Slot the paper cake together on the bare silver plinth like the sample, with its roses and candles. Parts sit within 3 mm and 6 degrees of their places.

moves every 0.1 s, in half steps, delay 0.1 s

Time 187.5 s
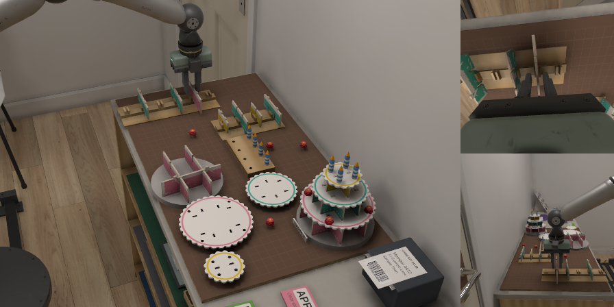C538 R475739627500600500593500537008e396645601

hold
hold
hold
R500478500
R499454496500502500500
R500444474500508500500
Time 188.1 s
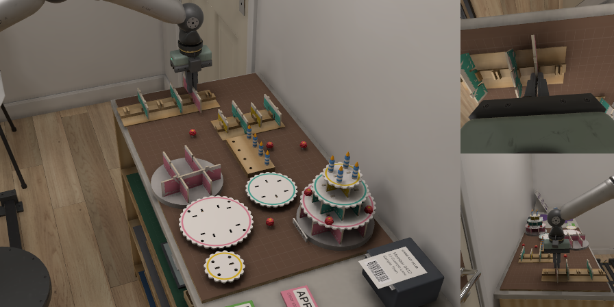C538 R475735627500600500593500536003e395642600

R500450443500516502500
R499458411500532502500
R496468393500548500500
R495476387500558500500
R496480389500562500500
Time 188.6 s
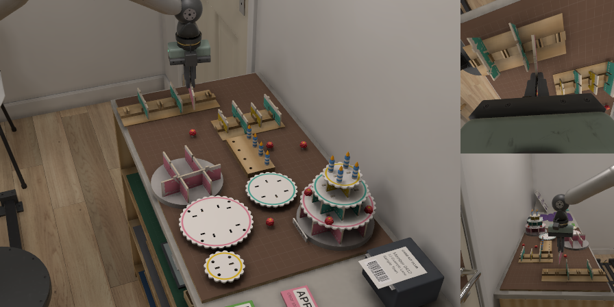C538 R474724606500600501600500507003e391631590

R496484393498564500500
R497488397498564500500
R499488399500564500500
R497490397500562500500
R496494393500562500500
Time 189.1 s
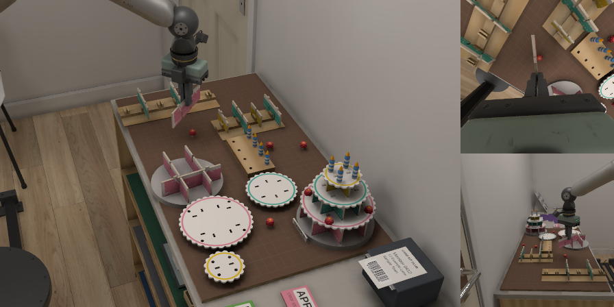C538 R474720577500600500586500448003e390626582

R496496389500562500500
R498500389500556500500
R499506395498546500500
R497516413498530500500
R497524438500518500500
